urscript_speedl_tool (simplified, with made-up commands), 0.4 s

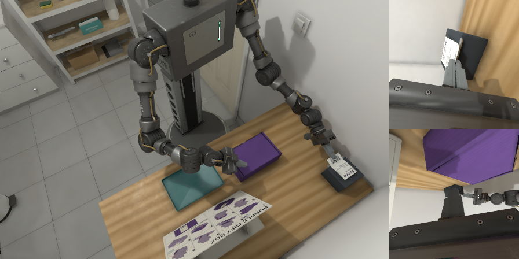R 165 976 390, 79 61 4, -5 0 100, 0. L 595 1023 441, 38 34 -86, -17 94 29, 0. Base. Camera 1851, -5 86 51, 100 6 0

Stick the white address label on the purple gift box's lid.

right: speedl(in_tool([0.000, 0.000, 0.000, 0.00, 0.00, 0.00]), a=5)
right: rq_move(255)
left: speedl(in_tool([0.004, -0.038, -0.022, -0.03, -0.02, -0.01]), a=5)
left: rq_move(254)
set_base([0.000, 0.000, 0.000])
